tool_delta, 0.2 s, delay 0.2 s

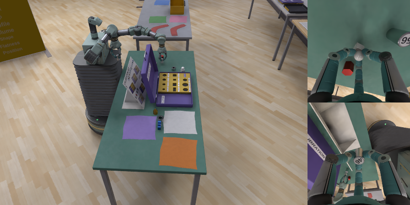R -342 1014 1780, 5 100 0, -59 3 80, 20, tips 0 -18 146, 16 10 147, -15 9 146. L 42 1302 2192, 0 100 0, -57 0 -82, 18, tips 0 17 146, 14 -8 146, -15 -8 147. Base. Camera 1354, -2 66 75, 100 4 0

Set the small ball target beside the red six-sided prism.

R500500500500500500485t501512495i482487489m514493493 L500500503500500500485t500489494i487508493m520511487 B500500500
